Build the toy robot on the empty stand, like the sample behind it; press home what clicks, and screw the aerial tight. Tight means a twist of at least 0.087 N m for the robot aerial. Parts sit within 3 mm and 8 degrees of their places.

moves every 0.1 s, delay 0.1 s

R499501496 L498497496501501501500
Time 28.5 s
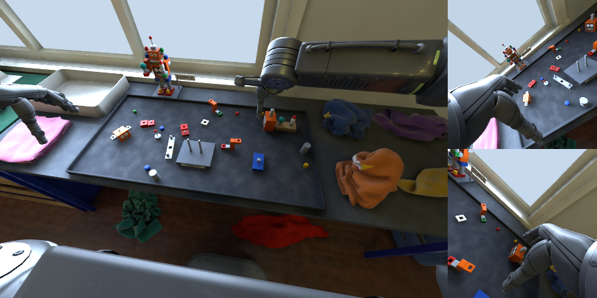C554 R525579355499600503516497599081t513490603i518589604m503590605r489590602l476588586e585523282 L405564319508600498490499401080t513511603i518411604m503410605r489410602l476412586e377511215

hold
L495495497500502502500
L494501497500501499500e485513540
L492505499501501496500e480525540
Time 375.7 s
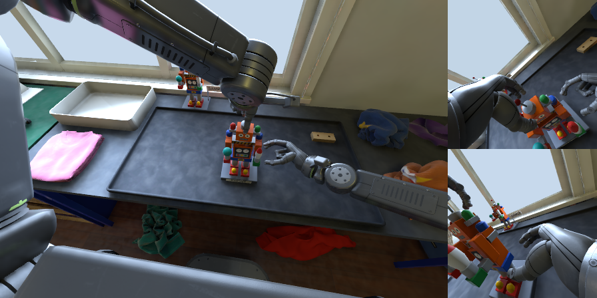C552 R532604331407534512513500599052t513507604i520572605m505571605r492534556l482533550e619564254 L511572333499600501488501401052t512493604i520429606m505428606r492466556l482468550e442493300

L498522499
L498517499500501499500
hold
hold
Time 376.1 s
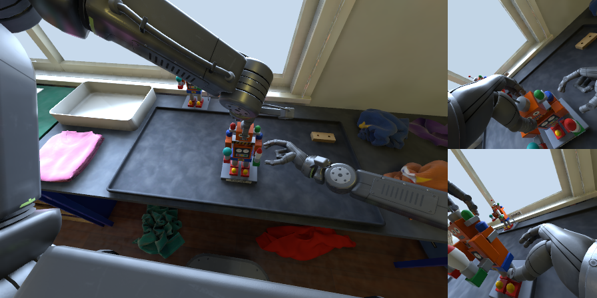C552 R532604331407534512513500599052t513507604i520572605m505571605r492534556l482533550e619564254 L511578333500600500487500401052t512493604i520429606m505428606r492466556l482468550e441497304

Lt500496500i500502500m500503500
Lt500491500i500508500m500509500
Lt500487500i500511500m500512500
Li500511500m500511500
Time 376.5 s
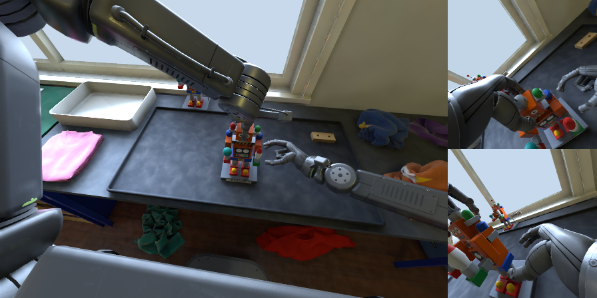C552 R532604331407534512513500599052t513507604i520572605m505571605r492534556l482533550e619564254 L511578333500600501487501401042t513488604i520433606m505433606r492466556l482468550e441497304

Lt501490498i499505499m500505498r500500499l500500499
Lt503473492i498511497m499512495r500500497l500500498
Lt505458481i498519494m499520491
Lt505457478i498522493m499522490l501500498
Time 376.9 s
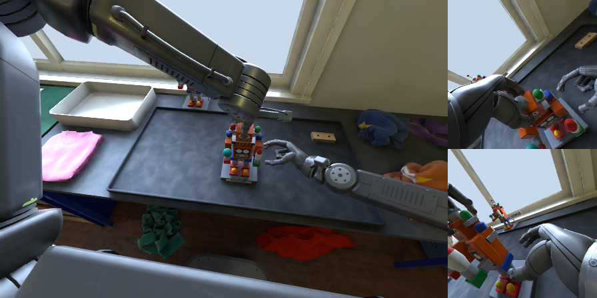C552 R532604331407534512513500599052t513507604i520572605m505571605r492534556l482533550e619564254 L511578333500600501487501401033t513483604i520438605m505437605r492466554l482468549e441497304

Lt505456477i498524492m499524489r500500498l501499498
L499497500i497525492r500500498
L499495500t505458479i497524492m499524490r500500498l500500498
L499493500500499500500t504463483i497520494m500521492r500500498l500500498
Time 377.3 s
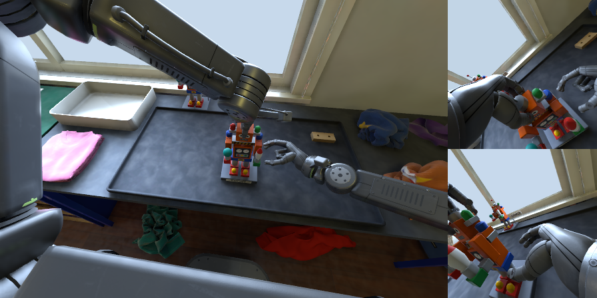C552 R532604331407534512513500599052t513507604i520572605m505571605r492534556l482533550e619564254 L511578333500600500487500401031t513482604i520438605m504437605r492466552l483467547e441497304

L499492500t503468488i498517496m501518494r500500498
L499493500t503471490i499515496m501516495r500500498l500500498
L499495500500499500500t502474492i499514497m500515495r500500498
Lt502477493i499513497m500514495l500499498
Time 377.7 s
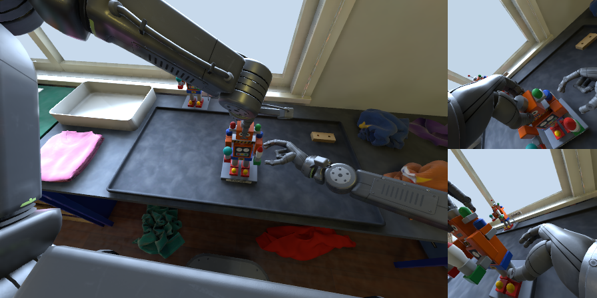C552 R532604331407534512513500599052t513507604i520572605m505571605r492534556l482533550e619564254 L511577333500600500487500401032t512482604i520437605m505437606r492466549l482467545e441497303

Lt502478494i499512498m500513496r499499499
Lt502478494i499511498
Lt502473491i499514497m499515495l500499500
Lt503468488i498516496m499517494r500499499
L499501499t503465487i498518495m499519493
L499503499t504464486i498519495m499520493r500499499
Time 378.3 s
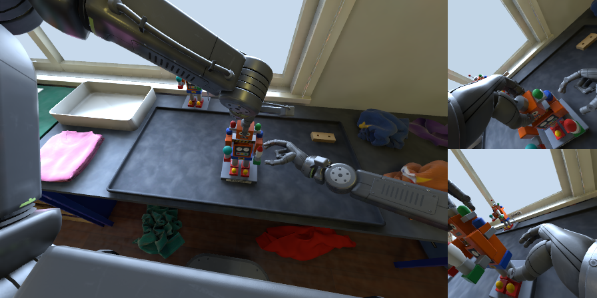C552 R532604331407534512513500599052t513507604i520572605m505571605r492534556l482533550e619564254 L511576334500600500488500401032t512483604i520438605m505438605r491465548l482465543e441497303

L499504499l500500499
L499504499t504465486i498518495m499519493
Lt504467488i498516496m500517494
Lt503469489i499514496m500516494
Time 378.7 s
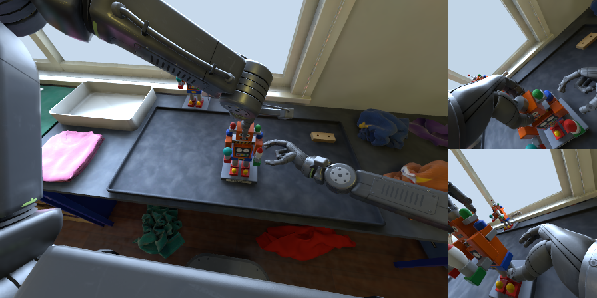C552 R532604331407534512513500599052t513507604i520572605m505571605r492534556l482533550e619564253 L511578334500600500488500401032t512483605i520439605m505438606r491464547l482465542e441497304

Lt503471491m500515495
Lt502473492i499512497m499514495
Lt502475493m499513496
Lt502476494i498511498m499512496
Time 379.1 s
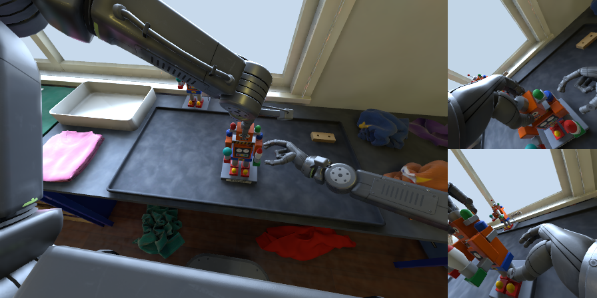C552 R532604331407534512513500599052t513507604i520572605m505571605r492534556l482533550e619564254 L511578334500600500488500401032t512483605i520439605m506438606r491464547l482465542e441497304

R498499500 Lt503474493m499513496
R492502500 Lt503472491i499512497m499514495
R484505502 L498500499t503471491i499513497
R474509503 Lt503471490i499514496m500515494
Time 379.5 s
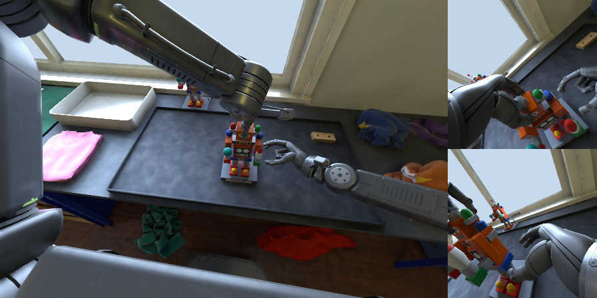C552 R531604331407534512513500599052t513507604i520572605m505571605r492534556l482533550e618564255 L511578334500600500488500401032t512483605i520438606m505438606r491464547l482465542e441497304

R468511504500501500500 Lt503468489i498515496m500516494
R467511503 Lm500517494
R470510503 Lt504467488i498516496
R479507501
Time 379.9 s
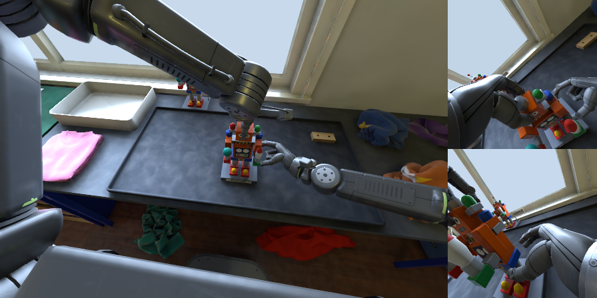C552 R522608332407534512513500599052t513507604i520572605m505571605r492534556l482533550e614566264 L511578334500600500488500401032t512483605i520439605m506438606r491464547l482465542e441497304

Lt503468488
Lt503469489i498515496
Rt500503500i500498500m500497500
Rt500509500i500492500m500492500 Lt503470490m499516495
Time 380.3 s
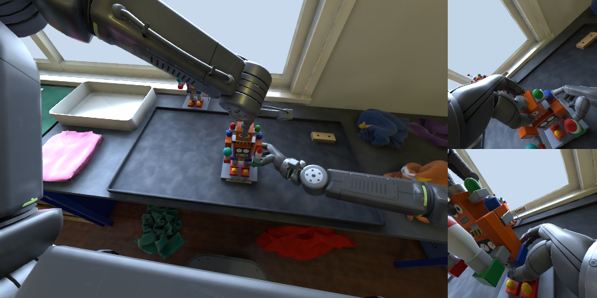C552 R518609333407534513514500599052t513507604i520572605m505571605r492534556l482533550e613566267 L511578334500600500488500401032t512483605i520439605m506438606r491464547l482465542e441497304

Rt500513500i500488500m500488500 Lt503471490i499514496
Rt500511500i500488500m500489500 Li499514497m499515495
Rt500503500i500499500m500499500r500500499l500500499 Lt503472491
Rt501509498i499498499m500497498r500500498l500500498
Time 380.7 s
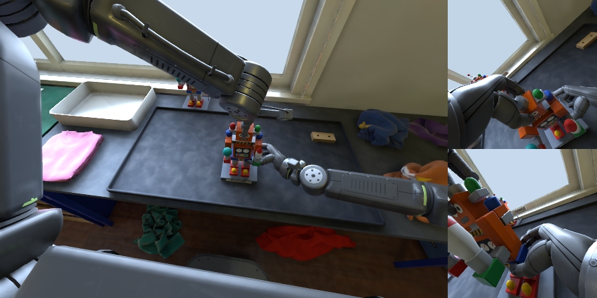C552 R518609333407534513514500599035t513515605i520563606m506563606r492534556l482533550e612566267 L511578334500600500488500401032t512483605i520438605m506438606r491464547l482465542e441497304

R499499499t501516496i499494498m499494497r500500497l501500498
Rt501517496m499492497l501500498 Lt503473491i498513497
Rt501517496i500490498m500490498r500500498l501500498
R500500500m500490498r500500498 Lt502473492m499514495
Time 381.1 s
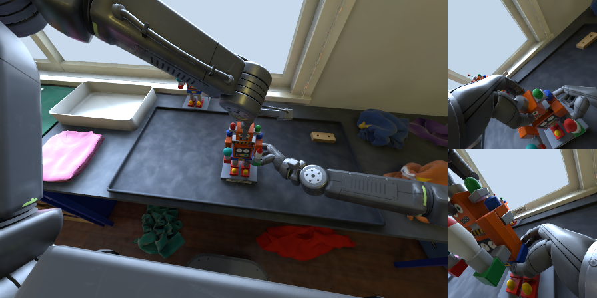C552 R518609333407534513514500599033t512517604i520563605m505563605r492534553l483533547e613566267 L511578334500600500488500401032t512483605i520438606m506438606r491464547l482465542e441497304

Rr500500498l500500498 Lm499515495
Rr500500498l500500498 Lt503472491i499514497
hold
Rt501518496i499492499r500500498l500500498
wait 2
R499500499r500501498l500501499 L499501499
L499502499
L499503499
R499501500 L499504499
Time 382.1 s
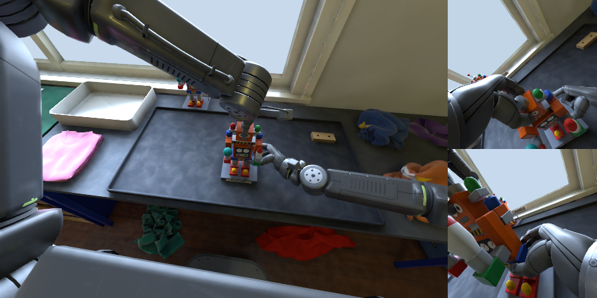C552 R518610333407534513514500599033t513517604i520563605m506563605r492534548l482534544e612567267 L511578334500600500488500401032t513483605i520438606m505438606r491464547l482465542e441498304

L499505500
Rr499501499l500501499 L499506500
hold
Lt502471490
Lt502470490m499516495
